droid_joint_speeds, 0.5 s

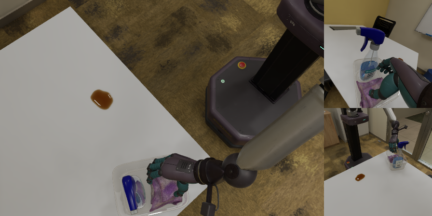R joints -32 68 -28 71 140 -31 -47, 739 65 139, 40 3 -92, 36 -92 13, 65, tips 15 7 125, 21 87 126, 4 87 125, -12 88 122, -27 89 109. Torso joints 707. Camera 789 112 922, -23 -27 -93, -76 65 0

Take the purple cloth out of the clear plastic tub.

[0.06, 0.21, 0.03, -0.11, -0.04, 0.06, 0.07, 0.32, 0.000, 0.000, 0.000, 0.000, 0.000, 0.000, 0.000, 0.000, 0.000, 0.000, 0.000, 0.000, 0.000, 0.000, 0.000, 0.000]
